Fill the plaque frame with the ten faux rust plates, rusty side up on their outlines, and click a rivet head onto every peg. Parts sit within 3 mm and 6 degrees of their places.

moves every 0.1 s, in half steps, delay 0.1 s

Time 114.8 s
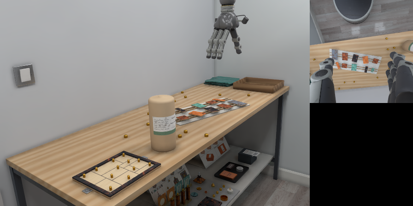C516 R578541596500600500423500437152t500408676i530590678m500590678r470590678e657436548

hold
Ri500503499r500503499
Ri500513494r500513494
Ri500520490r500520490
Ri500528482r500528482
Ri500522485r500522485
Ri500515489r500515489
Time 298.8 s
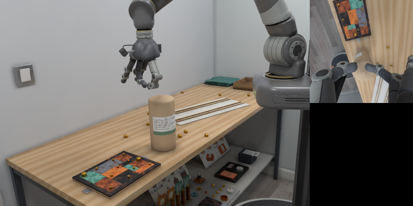C516 R489560519499600500439499579019t500478657i530625657m500520660r470623659e576448522

R560500612501442498500
R562500611501446498500
R562500611502450499500
R560500610502454499500
R560500610501456498500
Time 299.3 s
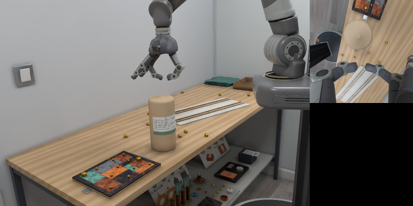C516 R506560550499600500407499538019t500478657i530625657m500520660r470623659e589442534

R560500612501460498500
R562500613501462498500
R560500610501466498500
R560500610502470499500
R560500610502472499500
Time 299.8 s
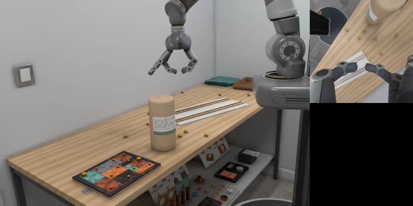C516 R522560581500600499400500502019t500478657i530625657m500520660r470623659e597440541

R560500610502474499500
R560500610500478500500
R560500612500480500500
R562500613502482499500
R560500612502484499500
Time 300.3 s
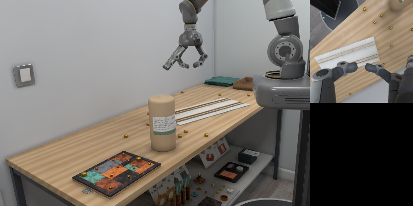C516 R541559615500600499402499478019t500478657i530625657m500520660r470623659e596441549

R560502610501484498500
R560502610500484500500
R560500610502484501500
R562498611502486501500
R560500610502486501500
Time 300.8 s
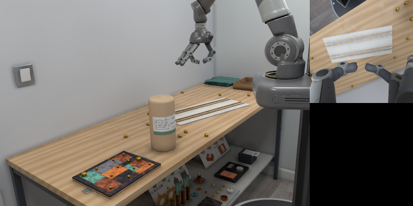C516 R556560642500600499406499465019t500478657i530625657m500520660r470623659e591445560

R560502610502484499500
R560500610502484499500
R560500610502486501500
R560500610502486501500e497546578
R560502610502484501500e500552581
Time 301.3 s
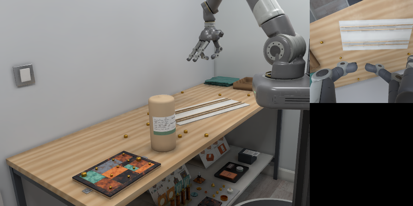C516 R573560673500600499412499452019t500478657i530625657m500520660r470623659e588454580

R560504610502484501500
R559510608502486501500
R553532594502488499500
R541556576502490499500
R528574556502492501500
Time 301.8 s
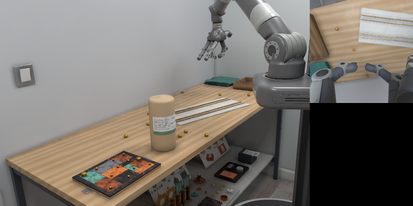C516 R589565701500600499420499440019t500478657i530625657m500520660r470623659e591471604

R520582539502494501500
R512582524
R508578517504498501500
R505576512
R504572509502498501500
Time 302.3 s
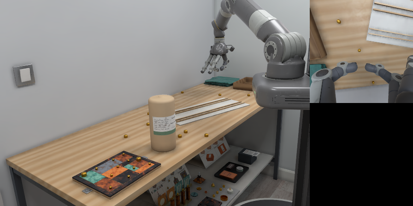C516 R594586710500600499422499437019t500478657i530625657m500520660r470623659e595486616

R502570507
R501566504
R501562502
R501560502e492532512
R501560502
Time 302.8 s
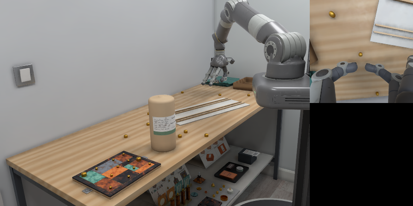C516 R594605712500600499423499437019t500478657i530625657m500520660r470623659e595496621

R499556502
R500546500
R501536498
R500520500
hold
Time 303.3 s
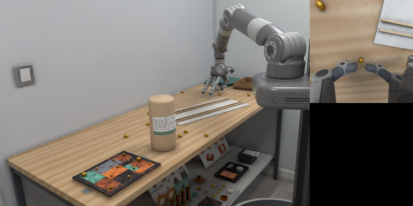C516 R595618712500600500423500436019t500478657i530625657m500520660r470623659e594504624

hold
hold
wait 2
R501500498
hold
hold
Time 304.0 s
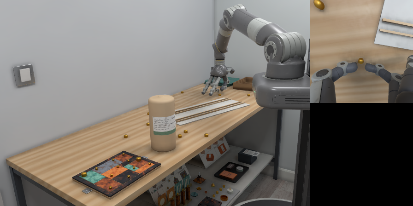C516 R595618712500600500423500436019t500478657i530625657m500520660r470623659e594504624

hold
R501508498
R501518498501498498500
R501522498
R501518498t500504500m500496500r500502498
R501512498m500495500
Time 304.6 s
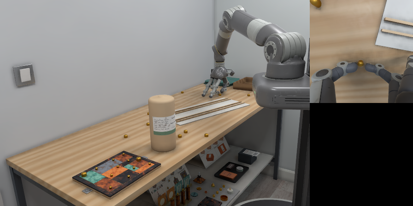C516 R595622712500600500423500436018t500478657i530625657m500519660r470623659e594505625

R500508500t500504500
Rt500504500m500495500
Rm500495500
Rt500499499i500498502m500498499r500502498
Ri500496503r500500499
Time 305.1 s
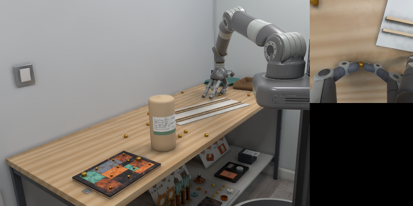C516 R595623712500600500423500436010t500481658i530625657m500515661r470622660e594507625

R500500500t500500499r500499501
R500488500t500502499i500497503m500498499
R500472500t500502500i500495504r500501499
R501448498
R499426498
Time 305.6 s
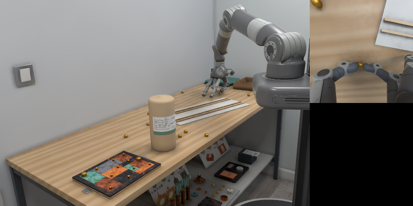C516 R595619712500600500423500436011t500480658i530619662m500514660r470619662e594505625

R497400497r500498501
R498384493i500499501r500497502
R495376488r500496503e495436467
R492374483498498499500e494438463
R487376473498496499500e495436459
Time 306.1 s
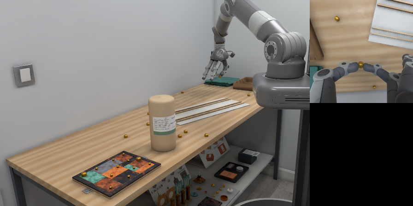C516 R594590710500600501424501436010t500481658i530616664m500514660r470616664e594488617

R481378464498494499500
R474390445498492499500
R465410426498492499500
R454446404498488499500
R448478390498486499500
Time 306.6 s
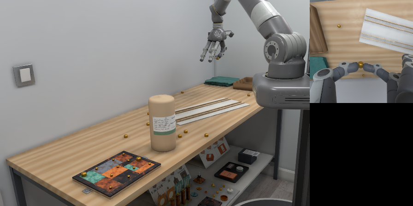C516 R585560692500600501429501429010t500481658i530616664m500514660r470615665e592464597

R443494384498484499500
R443498384498484499500
R443500384496484499500
R443500384496484499500
R443500384498486499500
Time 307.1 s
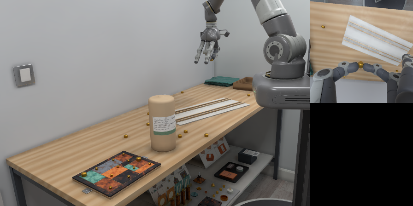C516 R571560663500600501440501420010t500481658i530616664m500514660r470615665e592451578

R444500382498486499500
R444500382498484499500
R445500385498484501500
R444500387498484501500
R444500387498486499500t500502499m500499500
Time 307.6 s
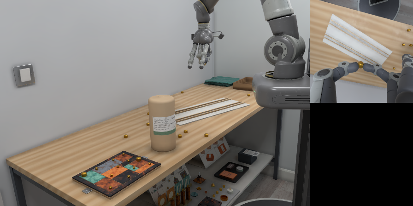C516 R556560631500600501452501412010t500481658i530616664m500514660r470615665e598442558

R443500384498486499500
R445500385498484499500
R446500387498484499500
R444500387498484501500
R443500384498484501500
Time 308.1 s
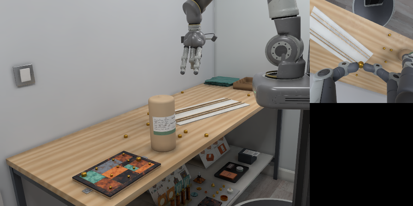C516 R541560600500600501465501406010t500481658i530616664m500515660r470615665e604439546

R445498385498486499500
R445500385498486499500
R444500387498484501500
R444500387498484501500
R445500385498484501500
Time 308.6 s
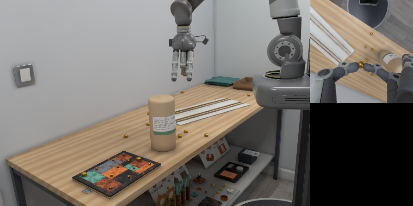C516 R524560564500600501481501402010t500481658i530616664m500515660r470615665e604438540

R443500384498484501500
R443500386499484502500
R444500387500484500500
R445500385498486499500
R443500384498486501500
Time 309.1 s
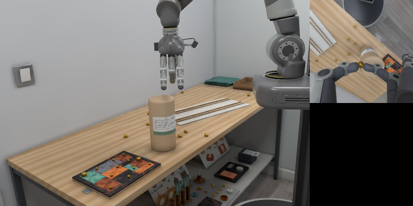C516 R510560536501600501494501400010t500481658i530616664m500515660r470615665e596440538

R443500386498484501500
R444500387498484501500
R446504389499484502500e442524471
R452524397499486502500e438528468
R458546411499488502500e436534470
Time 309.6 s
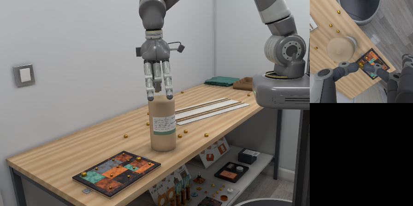C516 R495561504501600501509501400010t500481658i530616664m500515660r470615665e579445532

R466566435498490501500
R477578456498494501500
R485582471498496501500
R489580480
R491578487499498502500
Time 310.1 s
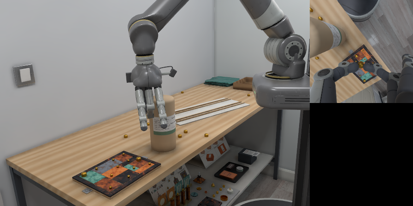C516 R487582489501600500515500401010t500481658i530616664m500515660r470615665e560457524

R494574492
R495570495499498502500
R499568498
R499564498
R499562498
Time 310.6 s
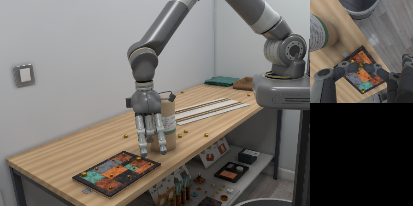C516 R486600487501600500516500401010t500481658i530616664m500515660r470615665e552465522

R499558498
R500556500
R500548500
R500536500
R502520501
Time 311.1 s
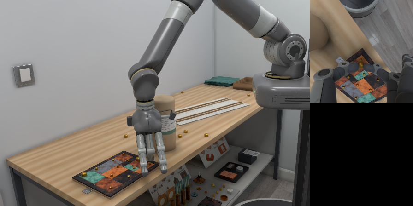C516 R486615486501600500516500401010t500481658i530616664m500515660r470615665e544473519

R502506501
hold
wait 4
R498500501
hold
hold
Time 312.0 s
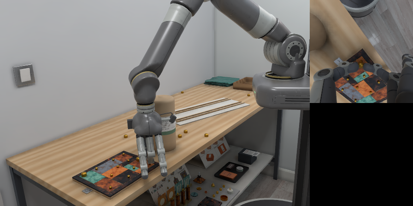C516 R486617486500600500516500401010t500481658i530616664m500515660r470615665e543474519

hold
R504502501t500503498m500495498
R504506501t500505497i500497502m500492496r500495503
R502510501t500507496i500493505m500490495r500492505
R502510501i500492505r500492505
R500510500i500492505r500492505
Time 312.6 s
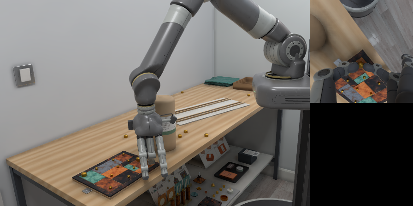C516 R486618487500600500516500401010t500481658i530613666m500515660r470611667e543475519

R500510500i500492505r500492505
R500512500i500492505r500492505
R500516500i500493504r500492504
R500522500
R499522502
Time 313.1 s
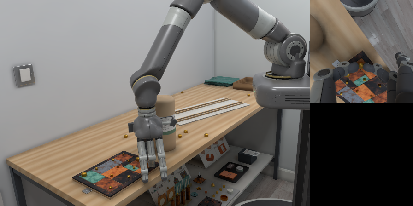C516 R486620486500600500516500401011t500481657i530601674m500515659r470600674e542476518

R499520502500498500500t500507498i500498501r500497501
hold
hold
R500512500t500503499m500494499r500501500
R500504500t500500499i500501500m500499500
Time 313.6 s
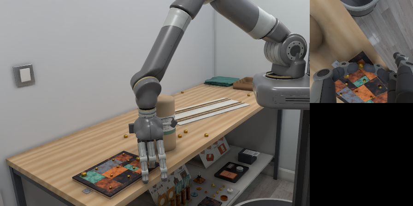C516 R486621486499600500517500401011t500481657i530598675m500515658r470595676e542476518

R500498500t500498500m500501500
R499492502t500497500m500503500
R499492502t500497500
Ri500510494m500504501r500512494
Rt500499501i500516489m500503501r500517490
